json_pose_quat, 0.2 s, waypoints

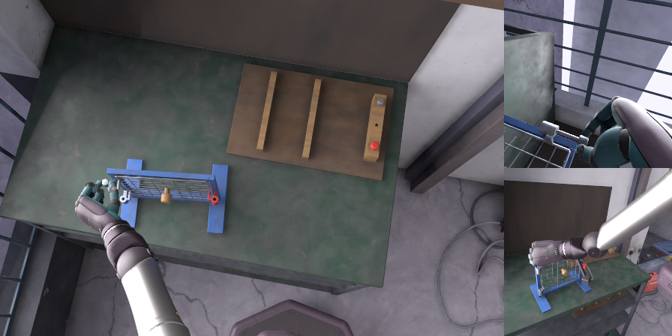R 293 598 1070, 84 27 -47, -30 95 1, 4, tips 15 32 125, 16 58 125, 7 44 66, -10 42 59, -21 41 53. Base. Camera 153 200 2282, 23 9 -97, 36 -93 0
{"arm": {"position": [0.293, 0.598, 1.070], "rotation": [0.509, -0.127, 0.848, 0.080], "gripper": 0.004, "thumb": [0.015, 0.032, 0.125], "index": [0.016, 0.058, 0.125], "middle": [0.007, 0.044, 0.066], "ring": [-0.010, 0.042, 0.059], "little": [-0.021, 0.041, 0.053]}, "base": [0.000, 0.000, 0.000]}

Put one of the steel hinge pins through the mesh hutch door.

{"arm": {"position": [0.292, 0.598, 1.053], "gripper": 0.000, "thumb": [0.016, 0.038, 0.123], "index": [0.017, 0.052, 0.124]}}
